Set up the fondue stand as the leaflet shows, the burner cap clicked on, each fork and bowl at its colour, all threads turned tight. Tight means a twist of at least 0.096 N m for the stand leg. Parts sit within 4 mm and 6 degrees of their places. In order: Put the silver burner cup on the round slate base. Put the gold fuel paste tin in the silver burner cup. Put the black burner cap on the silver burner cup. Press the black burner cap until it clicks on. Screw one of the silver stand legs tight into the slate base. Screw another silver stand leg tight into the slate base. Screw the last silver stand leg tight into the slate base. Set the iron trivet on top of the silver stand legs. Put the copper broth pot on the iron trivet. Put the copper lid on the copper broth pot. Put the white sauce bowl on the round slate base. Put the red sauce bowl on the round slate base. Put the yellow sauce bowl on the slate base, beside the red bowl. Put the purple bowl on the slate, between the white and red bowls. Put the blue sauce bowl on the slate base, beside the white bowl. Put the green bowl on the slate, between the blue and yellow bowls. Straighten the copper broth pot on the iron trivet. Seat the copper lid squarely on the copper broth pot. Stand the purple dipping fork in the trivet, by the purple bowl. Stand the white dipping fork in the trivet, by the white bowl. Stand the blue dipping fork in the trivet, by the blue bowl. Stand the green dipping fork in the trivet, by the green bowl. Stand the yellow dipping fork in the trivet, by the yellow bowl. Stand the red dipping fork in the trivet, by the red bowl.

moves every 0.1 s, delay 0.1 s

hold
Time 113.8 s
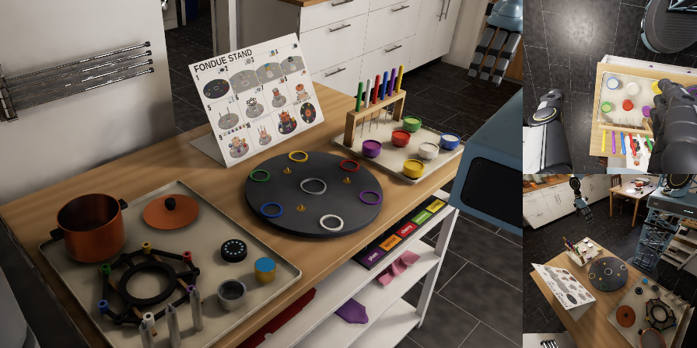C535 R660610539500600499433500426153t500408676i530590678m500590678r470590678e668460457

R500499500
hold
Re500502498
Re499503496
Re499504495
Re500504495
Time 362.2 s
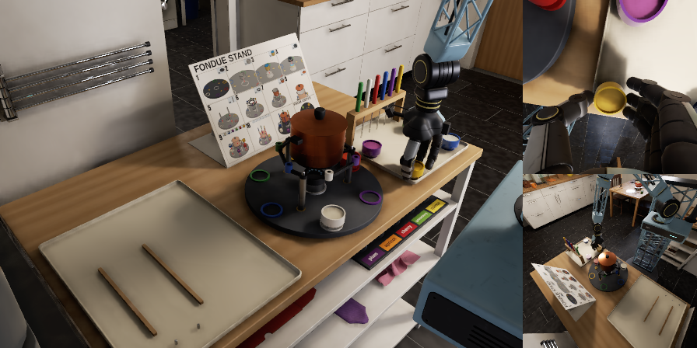C535 R607669509502600502561497579054t500461676i530537678m500538678r470537678e612494464

Rt500525493i500487497m500486497r500487497
Rt500519494i500492498r500492498
R500499500t500516496i500494499m500482497r500493499
R498493501t500510498i500499501m500484498r500497500
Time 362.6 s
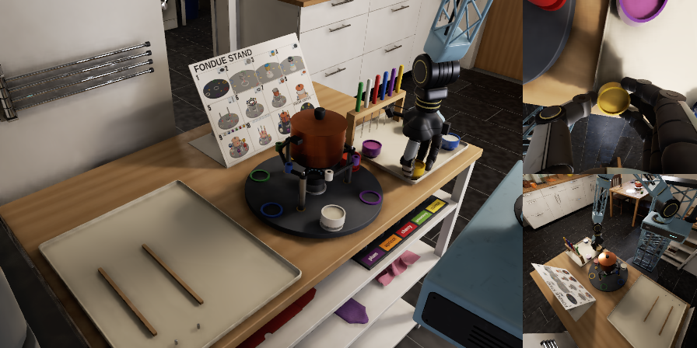C535 R607669509502600502561497579050t500468674i530526676m500542679r470528676e612494464

R495486504t500506499i500501501m500485498r500499500
R486480511500502500500t500504499i500503501m500487498r500501500
R476476518500506500500t500503500i500504501m500489499r500502501
R467474525500513500500t500501500m500490499r500504501e480492492
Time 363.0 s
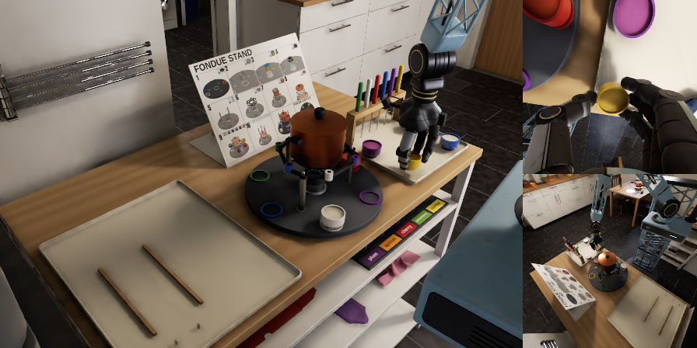C535 R602661513502600502564497576051t500466675i530528677m500541679r470528677e609490461

R460472528500520500500t500501500i500503501e473495493
R456473528500527500500t500501500m500492499e465497493
R454474526500530500500i500502500
R452475522500529500500t500502500
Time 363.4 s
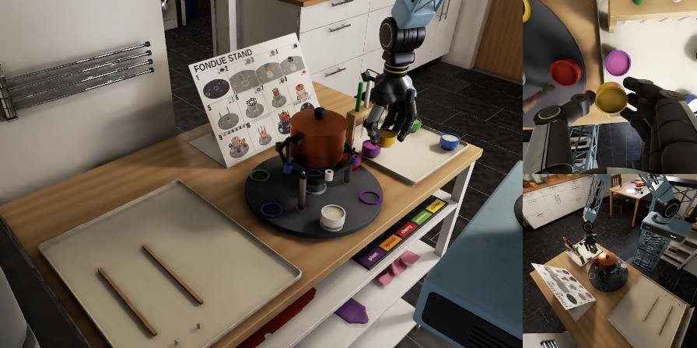C535 R583650526502600501588497547052t500464676i530531678m500539679r470531678e595488458

R450476517500526500500
R447478512500517500500t500503499
R445480507500509500500
R445483501t500504499m500493498
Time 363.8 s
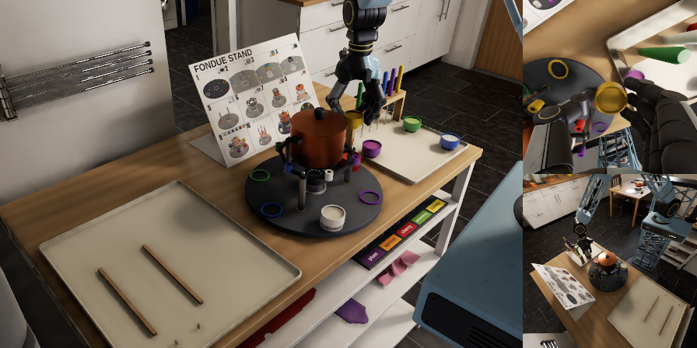C535 R560640531502600500598498520052t500463676i530531678m500538679r470531678e579488454

R445487496m500492498e475501491
R445493492t500505499i500499500r500499500e476503492
R448500490t500506499e475506494
R459511492e477510499
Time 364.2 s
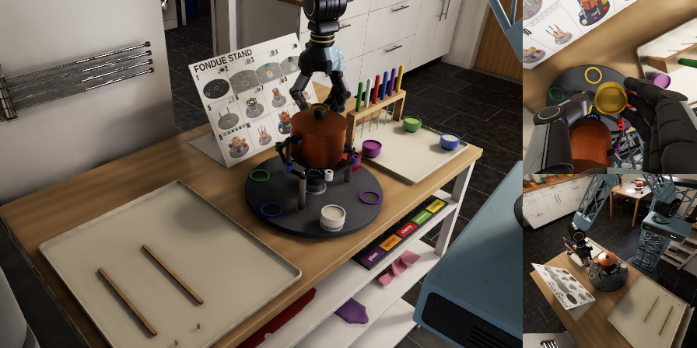C535 R536636529503600500598497520052t500463676i530531678m500538679r470531678e567490450

R473522494e482514505
R488532497e488518510
R497537498t500505499m500493499e492520513
R501531499e495517512
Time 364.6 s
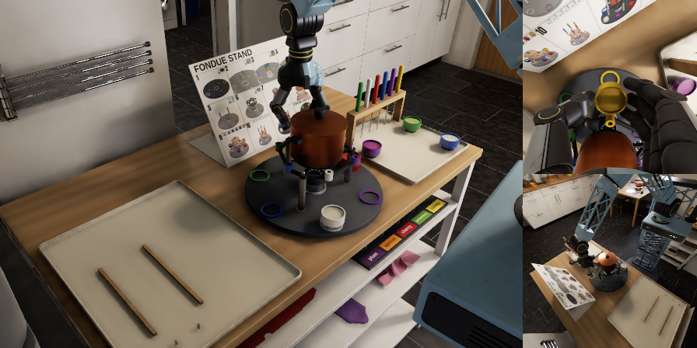C535 R529649527503600500598497520052t500463676i530531678m500538679r470530678e561498454

R501520500e497511508
R501511500t500504499r500501500e499506504
R500506500e500503502
Rm500493499e500501501
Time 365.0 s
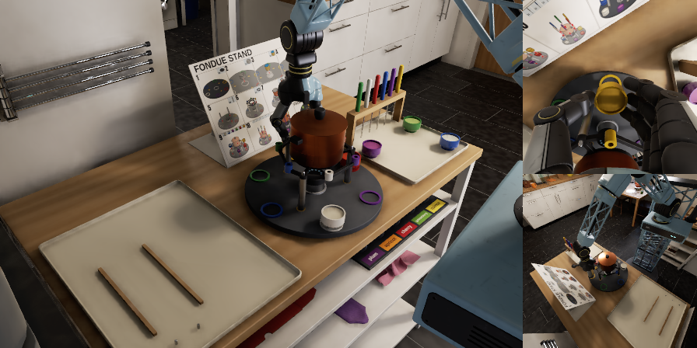C535 R529656527503600500598498520052t500463676i530531678m500538679r470531678e560502457

hold
Rt500505499m500492499
Rr500499500
hold
Rm500493499
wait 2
R501509499501500499500t500504499r500501500
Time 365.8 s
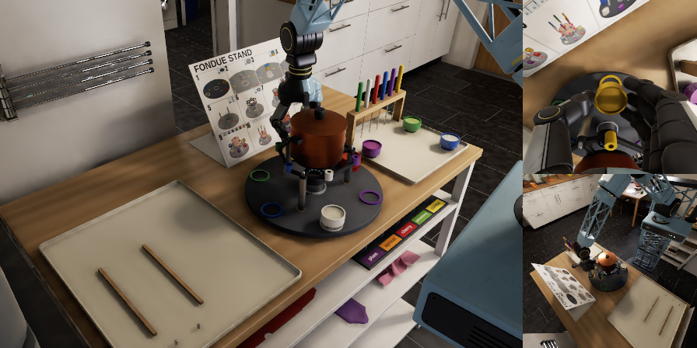C535 R529656527502600500598498520052t500463676i530531678m500538679r470530678e560502457

R502519498
R501522498501500499500
R501517500
R500512500t500505499m500492498
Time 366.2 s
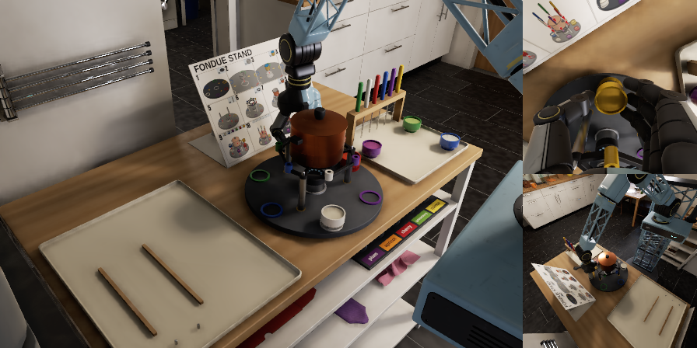C535 R529664527504600501598496520052t500463676i530531678m500538679r470531678e556506459

R500507500r500499500
hold
Rm500493499
Rt500506499
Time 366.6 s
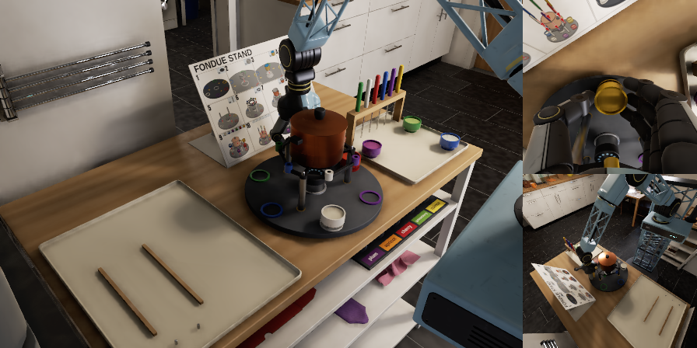C535 R529666527504600502598496520052t500463676i530531678m500538679r470530678e556507459

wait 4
Rt500502500m500496500
Rt500499500m500499500
Ri500501500m500501500r500501500
R500502500t500499500
R500501500500499500500t500499500i500502500m500501500r500502500
R500498500t500499500i500502500m500501500r500502500
R500487500500500500500t500495500i500506500m500505500r500506500
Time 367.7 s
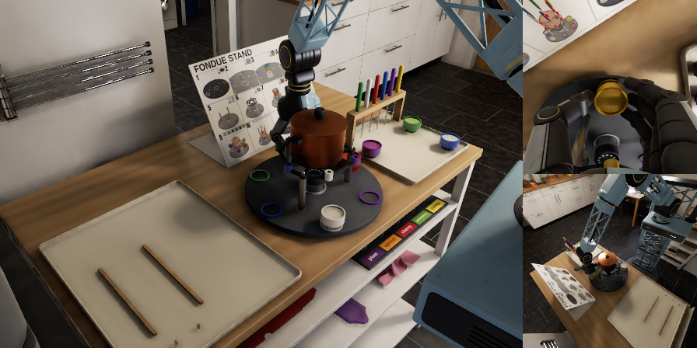C535 R529666527504600501598496521055t500462676i530532678m500540679r470531678e556507460

R501474500500501500500t500492499i500511500m500508499r500511500
R504457498t500489499i500513500m500510499r500514500e512472484
R508446496i500511500r500511500e518464479
R517443492t500495500m500503500r500507500e522460476
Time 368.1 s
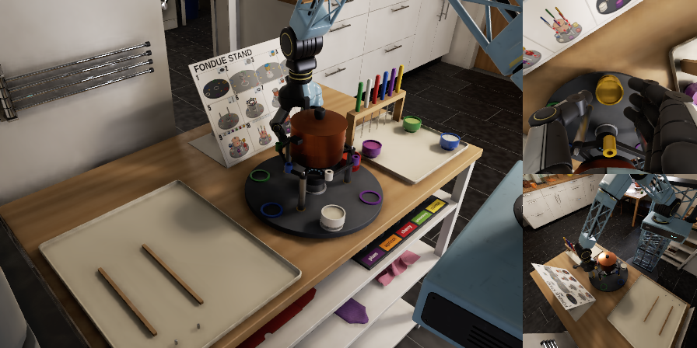C535 R531652526504600502598496520071t500454676i530543678m500548678r470543678e561496453

R527446488m500499500e526460474
R538453486
R546461486m500498500
R553472491499495500500
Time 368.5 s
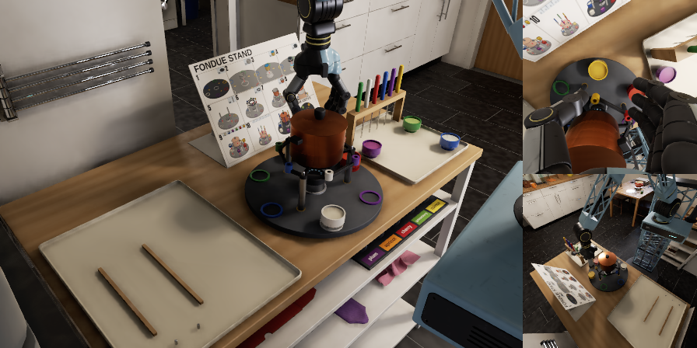C535 R544630521503600502598496520075t500450676i530547678m500549678r470547678e573479441

R556483498499487500500
R553495509499477499500
R546503517499468499500
R540510523499465500500
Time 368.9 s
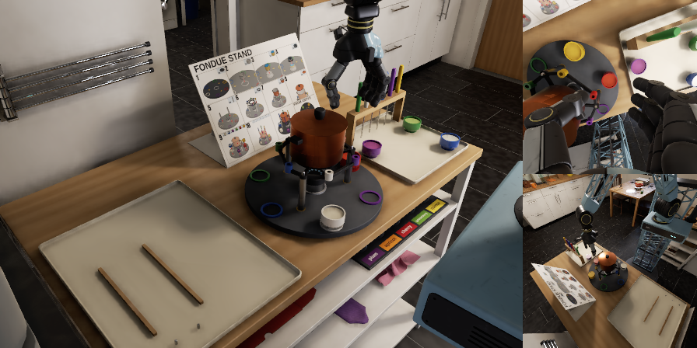C535 R567624521503600503589496545075t500450676i530547678m500548678r470547678e589475442

R540520529499468500500e536517531
R537532529499474500500e531525536
R526543523499486500500
R513549512500495500500
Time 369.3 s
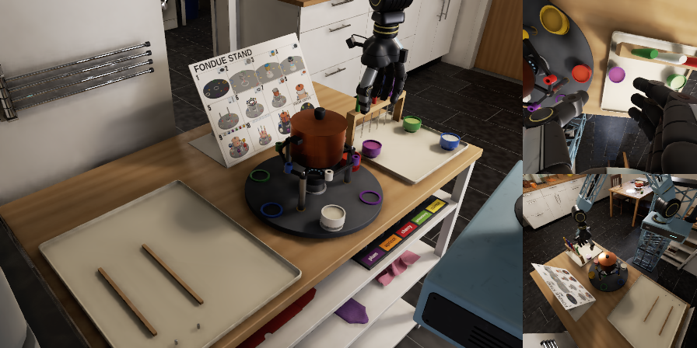C535 R583635533502600501562498578075t500450676i530547678m500548678r470547678e601485456

R504551503
R501547500
R500536500
R499522500
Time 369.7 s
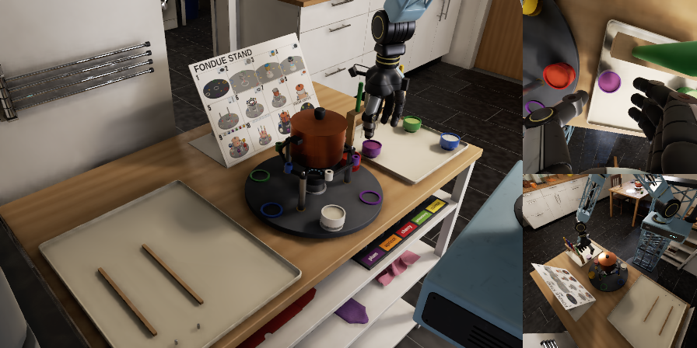C535 R586656535502600501560498580075t500450676i530547678m500548678r470547678e599497466

R499511499
R499506499
hold
hold
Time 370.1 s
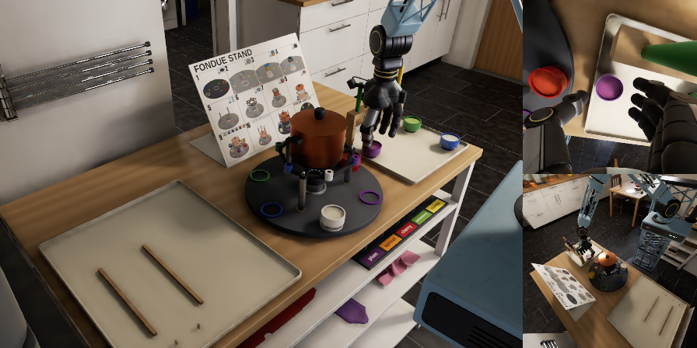C535 R585661535502600502560498580075t500450676i530547678m500548678r470547678e599499468

hold
hold
hold
R499507500
R497514501
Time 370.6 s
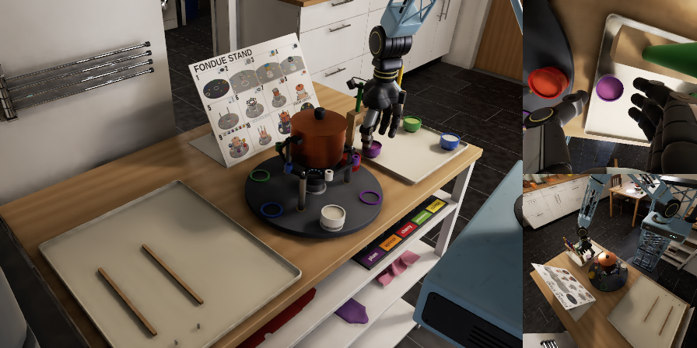C535 R585661535502600502560497580075t500450676i530547678m500548678r470547678e598500468

R497514501
R498510501
R500507500
R500507500
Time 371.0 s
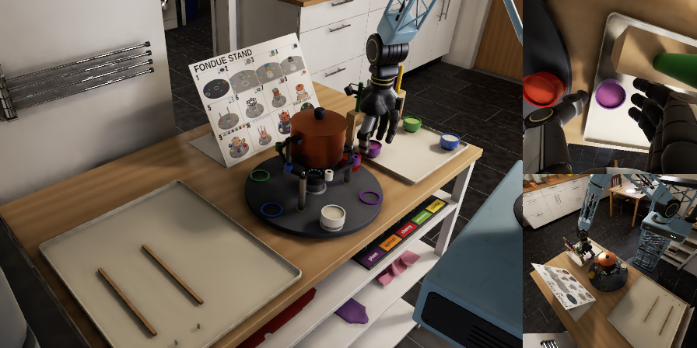C535 R584667535502600502560498580075t500450676i530547678m500548678r470547678e597503471

R500506500
R500504500
hold
hold
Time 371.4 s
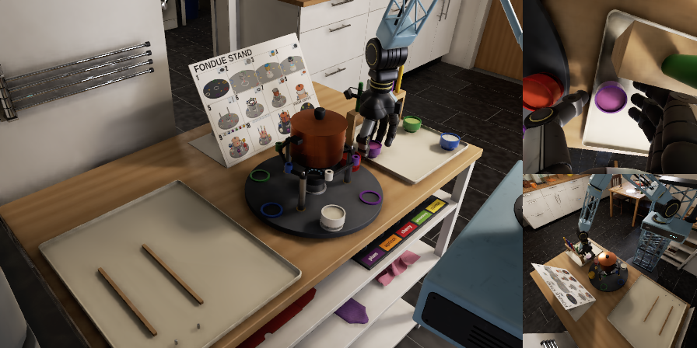C535 R584669536502600502560497580075t500450676i530547678m500548678r470547678e597504471

hold
Rt500504500i500497500m500497500r500497500
Rt500507500i500493500m500493500r500493500
Rt500510500i500490500m500490500r500490500
R500500499500499500500t500512500i500488500m500488500r500488500
Rt500503500i500499500m500499500r500499500
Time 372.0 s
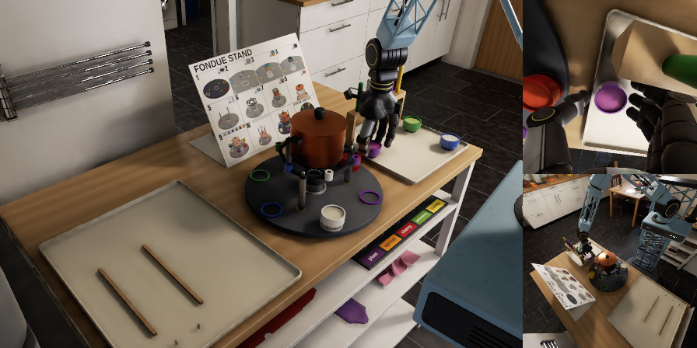C535 R584669536502600502560497580061t500457676i530540678m500541678r470540678e597504471

R500500500t500511498i500495499m500495499r500495499
Rt500519495i500492498m500491498r500492498
Rt500526492i500487497m500486497r500487497
R500500500500499500500t500522493m500485497
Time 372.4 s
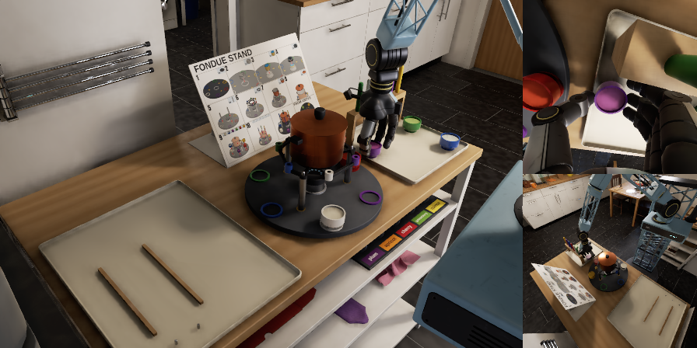C535 R584669535502600502560497580051t500466675i530532677m500540678r470532677e597504471

R501499500t500519495i500491499m500478496r500491499
R502494499500499500500t500514497i500494500m500481497r500495500
R504487496500496500500t500510498i500496500m500483498r500498501e510489494
R509481489500487500500t500508499i500500501m500485498r500501501
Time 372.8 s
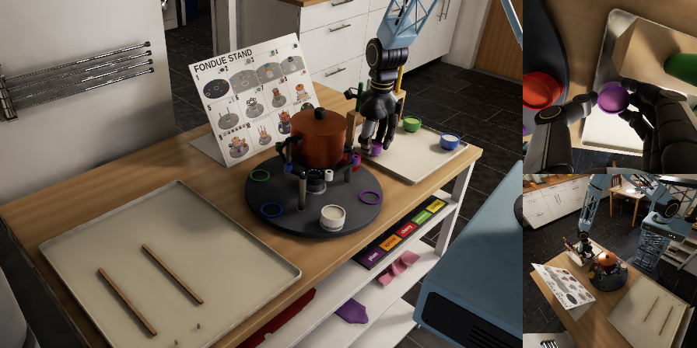C535 R585667535502600502558497581050t500468675i530527676m500542678r470526676e599502470

R515478482500477501500t500505499i500502500m500487498r500503500
R522475474500465501500t500503500i500503501m500489499r500504501
R527472468500457500500t500501500i500504501m500490499r500505501
R526472466500454500500t500501500m500491499
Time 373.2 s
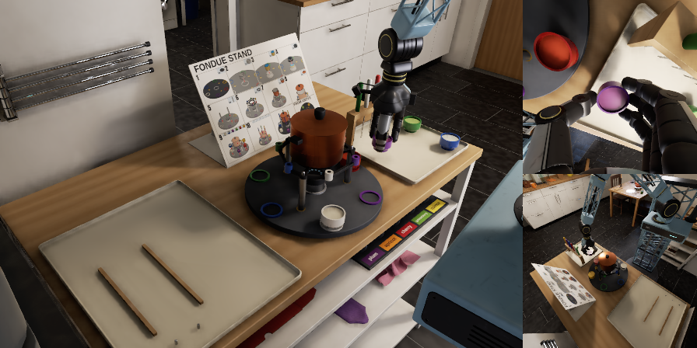C535 R592658526500600503520497598051t500466676i530529677m500541679r470529677e613491462

R522475467500454500500t500500499
R518477469499454500500t500501500i500502500m500493499r500502500e543481474
R513478469499453500500e541485475
R509479470499453500500t500505499i500500499m500492498r500499500e536486475
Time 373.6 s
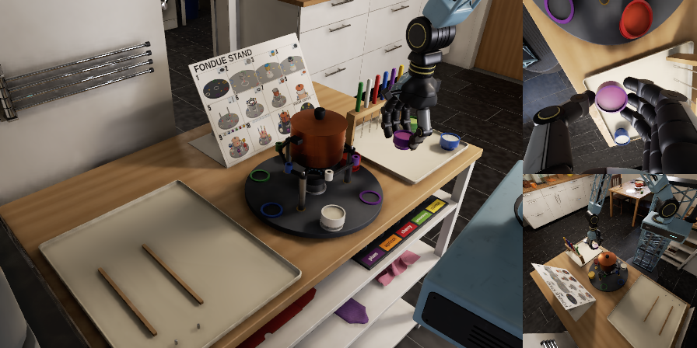C535 R601647512499600503451497587052t500463676i530531678m500539679r470532678e630481450

R502480470499452500500t500508498i500498499m500491498e531488477
R495481471499450500500t500509498r500497500e527491479
R488482471500448500500e523493481
R480484472500447500500e519496486
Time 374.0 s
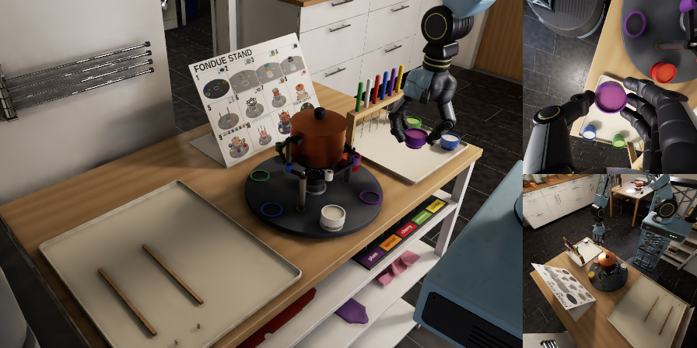C535 R601638499498600501405498530051t500464676i530530677m500538679r470530678e642476439

R471487473499446500500t500507499e514500493
R465491474499446500500t500505499m500492499r500501500e510504501
R459497475500446500500i500501501e506509510
R458504477500449501500t500504499e501515519
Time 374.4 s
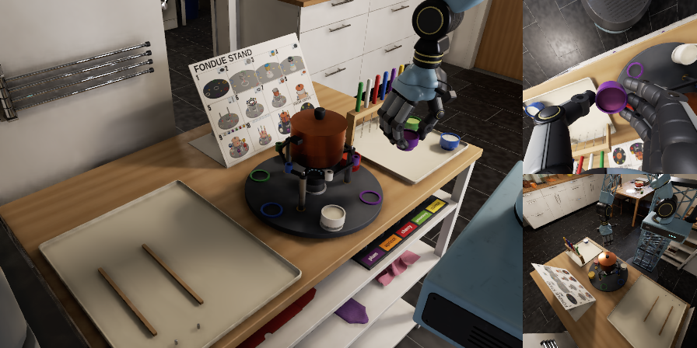C535 R588633487498600499413498450052t500464676i530530677m500539679r470530678e645477439

R462516481499456501500m500493498r500501500e495521527
R469527486499466500500t500503499r500501500e491525533
R481536491500481500500m500493499e488526534
R492539496500493501500t500504499m500492499
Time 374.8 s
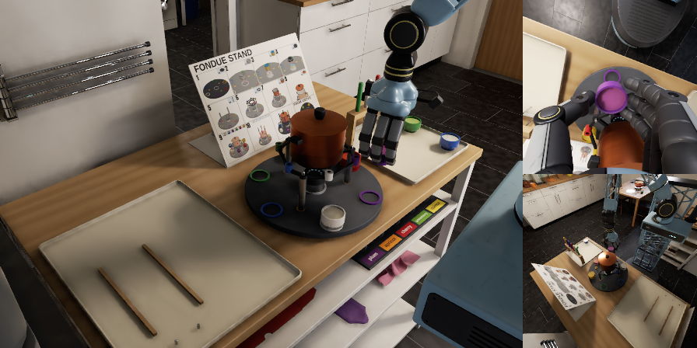C535 R573642479500600497457498410052t500464676i530531678m500539678r470531678e641487452

R499531498500498501500t500506499i500499500m500491499r500499500
R500521499t500507499
R500511499
R500505500
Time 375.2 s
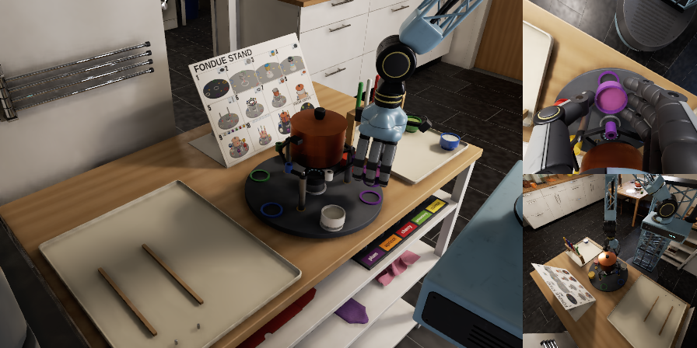C535 R572655479499600497460497408051t500464676i530531678m500538679r470531678e638493460

R501501500t500505499m500492499
Rt500504499r500501500
Rt500503500i500501500m500493499
R500500500
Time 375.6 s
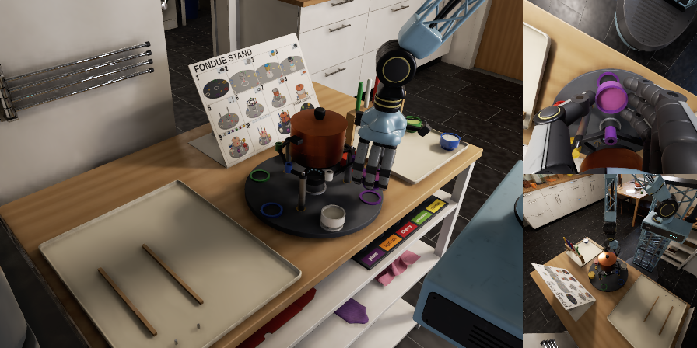C535 R572655479499600498460497408052t500464676i530530678m500539679r470531678e638493460

Rt500502500r500501500
Rt500503499
Ri500501500
hold
R500502500t500505499m500493498
R502510501t500506499i500499500m500492498r500499500
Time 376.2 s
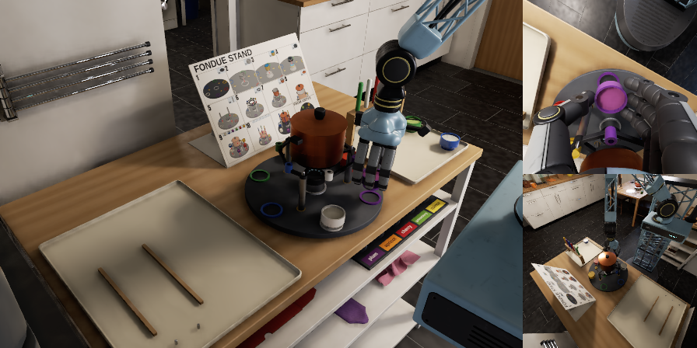C535 R572656479499600498460497408052t500463676i530532678m500538679r470532678e637493460

R504518502500500499500t500507499
R502520502e495514513
R500518500
R500513499t500505499
